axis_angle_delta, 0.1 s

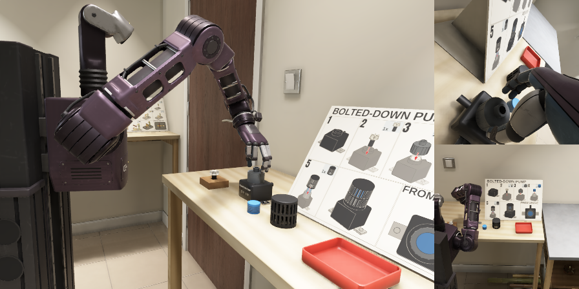R 475 -16 944, 0 0 -100, 32 -95 0, 53, tips 12 6 104, 20 72 105, 5 72 105, -9 34 55, -18 33 50. Base. Camera 223 -784 1128, 17 97 -16, 98 -17 3

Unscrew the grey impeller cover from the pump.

position: 0.0 0.0 -1.7; rotation: 0.71 -0.65 0.26 0.1; gripper: 4.3; thumb: 0.0 0.5 0.0; index: -0.1 -0.3 0.0; middle: 0.0 -0.2 0.0; ring: 0.0 0.0 0.0; little: 0.0 0.0 0.0
base: 0.0 0.0 0.0
